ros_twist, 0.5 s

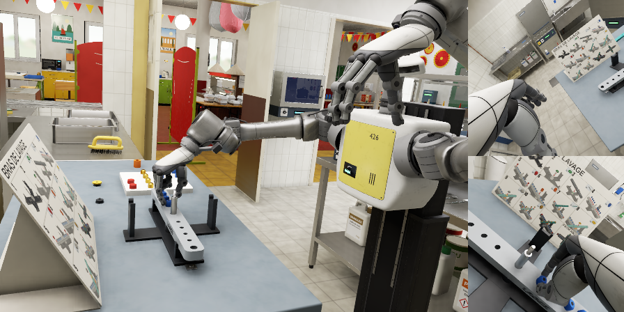R 733 -54 74, 0 0 -100, 99 10 0, 4, tips 16 35 133, 17 63 135, 7 48 68, -11 47 60. L 539 439 386, 0 0 -100, -100 0 0, 104, tips 9 10 133, 25 -112 135, 7 -113 135, -11 -113 131. Base. Camera 964 911 440, -39 -89 -23, -92 38 9

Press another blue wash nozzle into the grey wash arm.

right_twist: {linear: {x: -0.001, y: -0.001, z: 0.011}, angular: {x: 0.00, y: 0.00, z: 0.00}}
right_gripper: {position: 0.013}
right_thumb: {thumb_x: -0.005, thumb_y: -0.053, thumb_z: 0.014}
right_index: {index_x: -0.009, index_y: 0.052, index_z: 0.017}
right_middle: {middle_x: 0.000, middle_y: 0.000, middle_z: 0.000}
right_ring: {ring_x: 0.000, ring_y: 0.000, ring_z: 0.000}
left_twist: {linear: {x: 0.000, y: 0.000, z: 0.000}, angular: {x: 0.00, y: 0.00, z: 0.00}}
left_gripper: {position: 0.104}
left_thumb: {thumb_x: 0.000, thumb_y: 0.000, thumb_z: 0.000}
left_index: {index_x: 0.000, index_y: 0.000, index_z: 0.000}
left_middle: {middle_x: 0.000, middle_y: 0.000, middle_z: 0.000}
left_ring: {ring_x: 0.000, ring_y: 0.000, ring_z: 0.000}
cmd_vel: {linear: {x: 0.000, y: 0.000}, angular: {z: 0.000}}
